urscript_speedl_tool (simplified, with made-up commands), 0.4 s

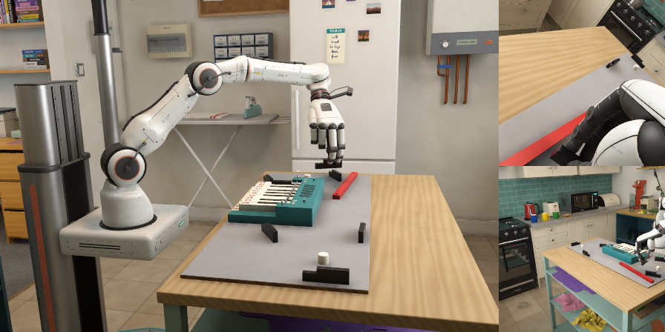R 262 335 1530, 0 100 0, 8 0 -100, 7, tips 21 53 177, 34 82 178, 9 81 178, -14 58 85, -30 58 76. Base. Camera 434, -1 22 97, 100 3 0

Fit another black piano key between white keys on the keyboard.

speedl(in_tool([-0.078, 0.056, -0.054, 0.01, -0.02, -1.13]), a=5)
rq_move(255)
set_thumb([0.000, 0.000, 0.000])
set_index([0.000, 0.000, 0.000])
set_middle([0.000, 0.000, 0.000])
set_ring([0.000, 0.002, -0.008])
set_little([-0.001, 0.003, -0.008])
set_base([0.000, 0.000, 0.000])
